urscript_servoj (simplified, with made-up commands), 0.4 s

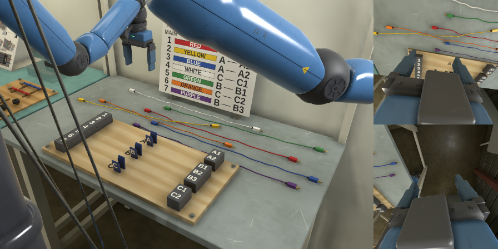R joints 43 50 48 0 -98 -43, 536 -636 1070, 0 0 -100, 0 -100 0, 94. L joints 3 29 86 0 -115 -3, 590 241 1071, 0 0 -100, 0 -100 0, 94. Torso joints 830. Base. Camera -290 -525 1534, 71 46 -53, 54 -84 0
right: servoj([0.7443, 0.8673, 0.8375, 0.0008, -1.7049, -0.7440])
right: rq_move(0)
left: servoj([0.0517, 0.5026, 1.5026, -0.0007, -2.0044, -0.0520])
left: rq_move(0)
set_torso([0.830])
set_base([0.000, 0.000, 0.0000])

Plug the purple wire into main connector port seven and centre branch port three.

right: servoj([0.7450, 0.8682, 0.8347, 0.0006, -1.7031, -0.7448])
left: servoj([0.0509, 0.5020, 1.5037, -0.0006, -2.0054, -0.0511])
set_base([0.051, 0.050, 0.0008])
